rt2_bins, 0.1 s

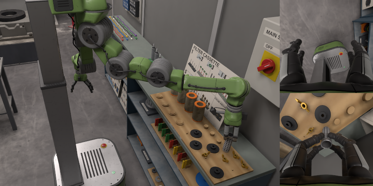R 565 -572 860, 9 -8 -99, 65 76 0, 8, tips 18 -12 147, 18 12 147, -18 14 146, -18 -13 146. L 73 432 576, 0 0 -100, 93 -36 0, 126, tips 18 74 147, 18 -74 147, -18 -74 147, -18 74 147. Base. Camera -114 -1151 1622, 32 76 -57, 93 -36 3

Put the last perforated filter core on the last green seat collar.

0 128 128 128 128 128 128 255 128 131 127 128 125 126 128 125 126 128 131 126 128 128 128 128 128 128 0 128 128 128 128 128 128 128 128 128 128 128 128 128 128 128
